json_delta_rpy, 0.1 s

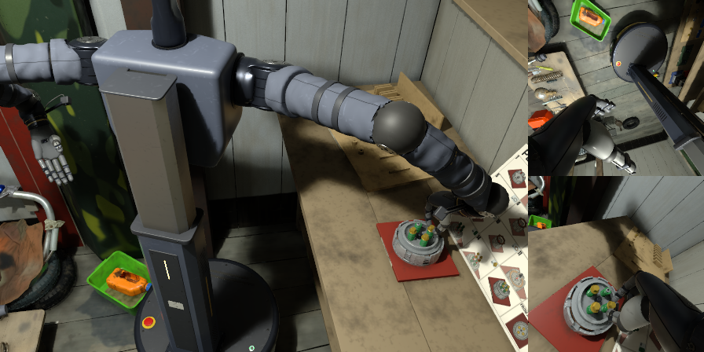R 48 -652 897, 0 -1 -100, 83 55 0, 5, tips 15 33 124, 16 61 126, 6 45 63, -10 42 56, -22 41 51. L 11 376 912, -63 -77 -9, -1 -11 99, 96, tips 15 12 123, 21 -106 124, 4 -106 125, -13 -107 122, -28 -104 102. Base. Camera -802 -437 1798, 70 19 -69, 25 -97 -1

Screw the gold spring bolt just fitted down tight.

{"right": {"position": {"x": -0.1, "y": -0.2, "z": 0.3}, "rotation": {"roll": -0.2, "pitch": 0.3, "yaw": 10.8}, "grip": 0.08, "thumb": {"thumb_x": -0.1, "thumb_y": 1.2, "thumb_z": 0.1}, "index": {"index_x": -0.1, "index_y": 0.9, "index_z": -0.8}}}
